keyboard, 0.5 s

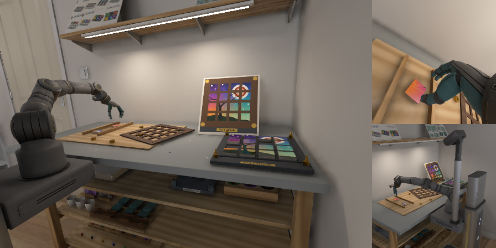R -477 193 1204, 0 100 0, 74 0 67, 50, tips 12 8 104, 18 70 105, 4 70 105. Base. Camera 273, -1 22 98, 100 6 0

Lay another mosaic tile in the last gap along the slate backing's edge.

> a5 f41 z8 thumb 0 -4 0 index 0 4 0 middle 0 4 0
